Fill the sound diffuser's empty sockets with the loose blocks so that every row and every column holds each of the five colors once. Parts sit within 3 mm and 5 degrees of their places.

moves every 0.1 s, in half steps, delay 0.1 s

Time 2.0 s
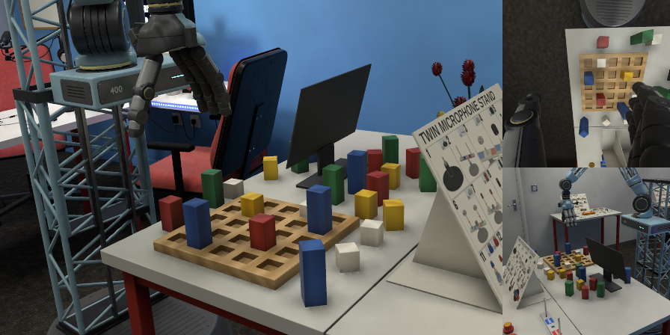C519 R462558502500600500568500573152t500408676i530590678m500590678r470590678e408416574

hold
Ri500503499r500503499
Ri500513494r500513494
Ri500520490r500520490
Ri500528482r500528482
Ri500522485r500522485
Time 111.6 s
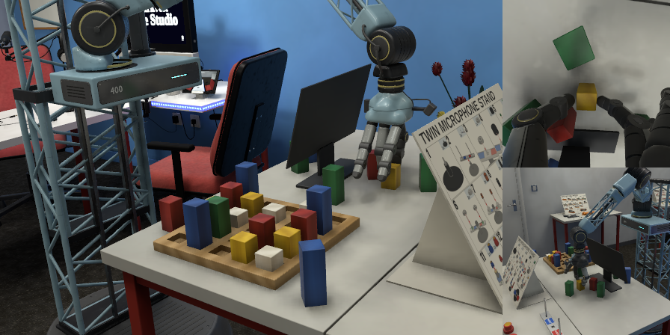C519 R575614575500600500442500418037t500468676i530625657m500528678r470622659e512471639

Rt500504500m500495500
R500496500m500494498
R500482500t500511497i500495505m500482494r500499500
R496468495t500519493i500493506m500470487r500496503
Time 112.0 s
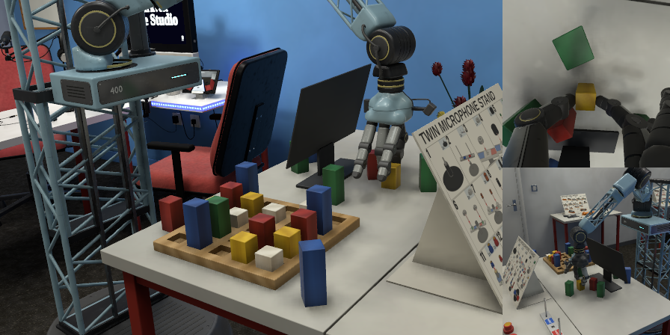C519 R575613575500600500442500418032t500470676i530625657m500525678r470622660e512471639

R486452475498500501500t500523491i500493506m500467485r500493506
R473444454t500523492i500490508m500466485r500494505
R462442436496502499500i500493505r500495503e480464483
R453446429496502499500i500495503r500495503e480464481
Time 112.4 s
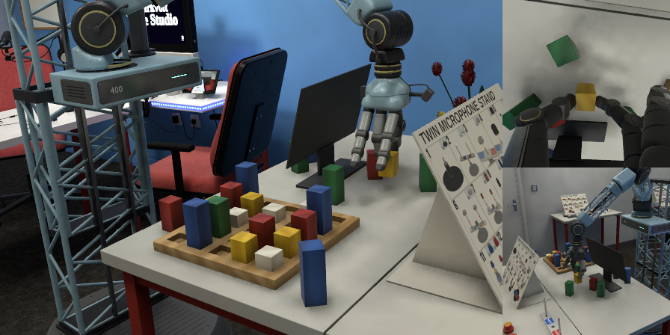C519 R571603568500600499442499419029t500471675i530613667m500524678r470613667e509465638

R445450431496502499500t500522492
R439454431494502500500
R430456434494502502500i500503498r500504497
R424460442494502502500
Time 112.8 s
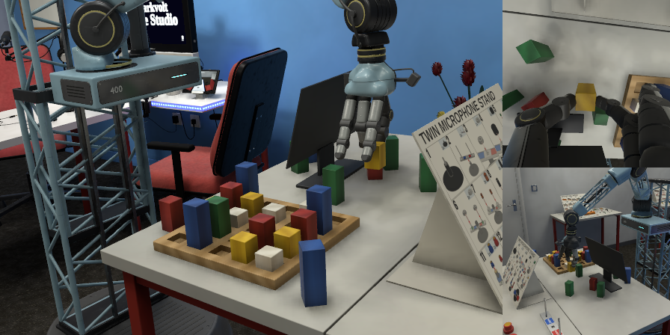C519 R559592552501600495441497420029t500471675i530603673m500524678r470603673e504456633

R418466445494504500500e469460488
R411470454494502500500e468460491
R405478464494502500500
R401486472494502502500
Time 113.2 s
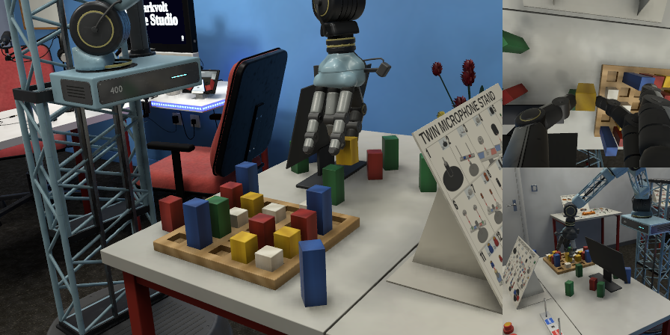C519 R541585541502600491439494421029t500471675i530604673m500524678r470602674e497447629

R400500480494502502500
R403516490494502502500
R413542497496502501500
R431564500496502501500
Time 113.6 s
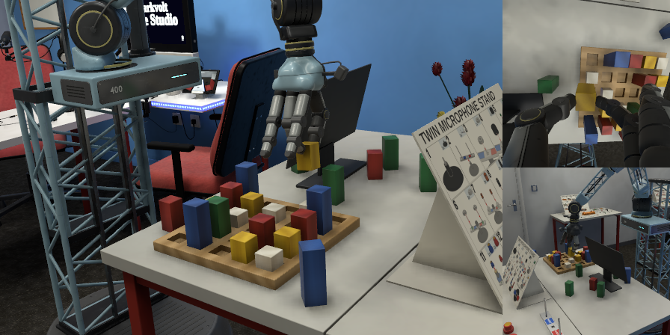C519 R520587538502599487438491422029t500471675i530604673m500524678r470602674e489438626

R460576500
R485576500e527534467
R496560501e526532475
R500538500
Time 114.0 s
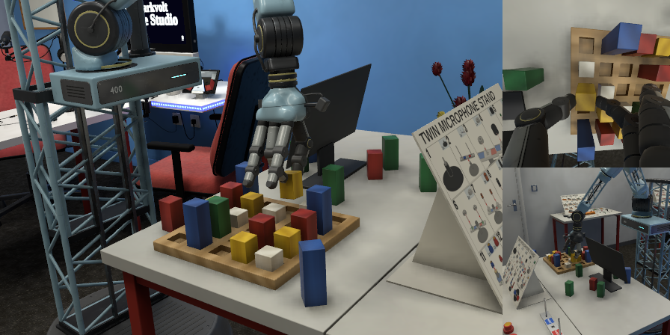C519 R512603537501599485438489423029t500471675i530604673m500524678r470602674e492442618

R500518500
hold
R501500502
hold
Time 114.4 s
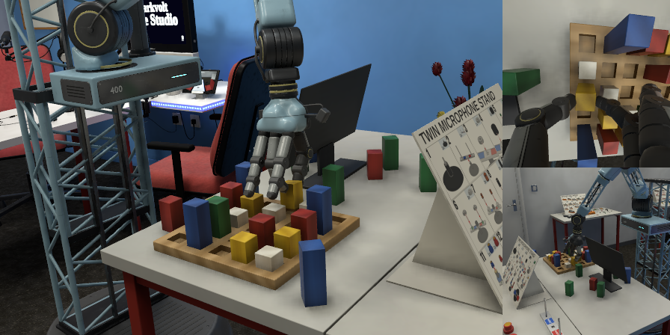C519 R513606537501599485438489423029t500471675i530604673m500524678r470602674e494445615

hold
hold
R494502502498500499500
R488506502
R490508501
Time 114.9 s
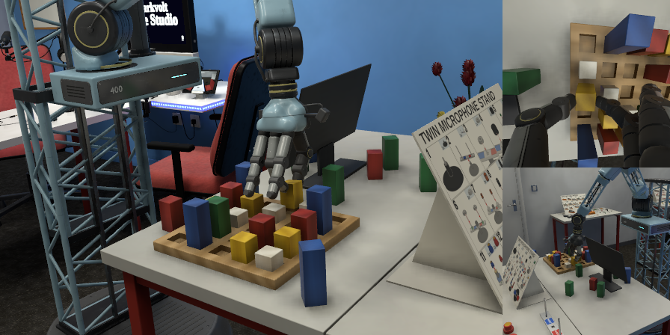C519 R512607538501599485438489423029t500471675i530604673m500524678r470602674e494445615

R496506499
R501506502
R499504504
R500504506
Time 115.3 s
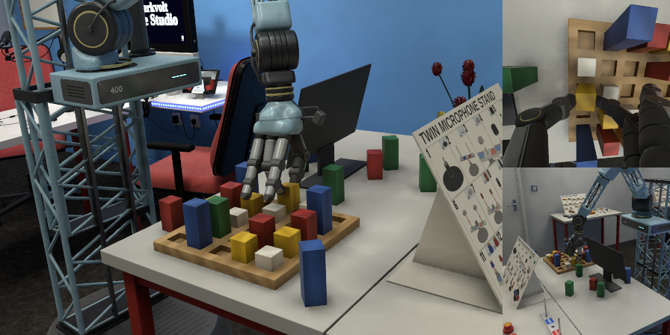C519 R511608538502599484438489423029t500471675i530604673m500524678r470602674e493445614

R499502509
R499504502506500500500
R501506496513500502500
R503510489518500503500
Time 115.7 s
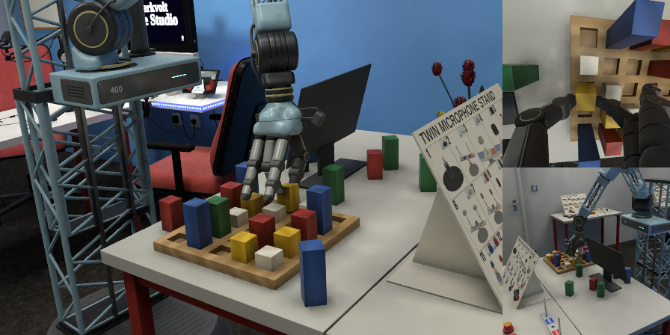C519 R511609539502599485437490423029t500471675i530604673m500524678r470602674e493445613

R501510489517500501500
R501508489513500500500
R500504492508500500500
R501502496506500500500
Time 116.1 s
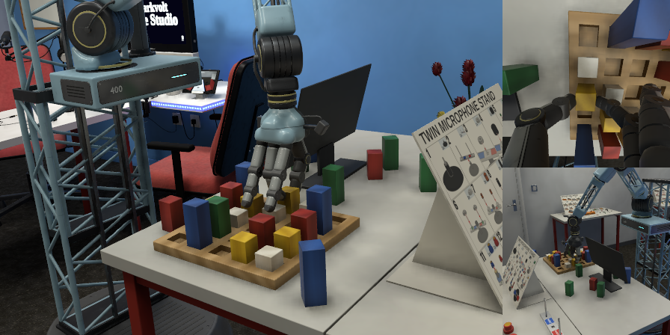C519 R511611537500600497438497422029t500471675i530604673m500524678r470602674e495448607

hold
hold
hold
Rt500517495i500503498m500474490r500505497
